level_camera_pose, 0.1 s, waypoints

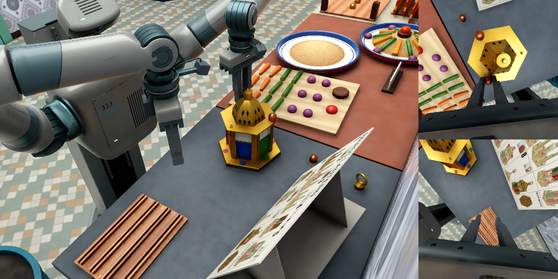R -120 553 577, 0 100 0, 23 0 -97, 42. L 51 641 892, 0 100 0, -77 0 -64, 22. Base. Camera 794, -5 67 74, 100 8 0
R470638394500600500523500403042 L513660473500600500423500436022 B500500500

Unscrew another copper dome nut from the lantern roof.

R470638394500600500524500403042 L513660473499600500426500433016
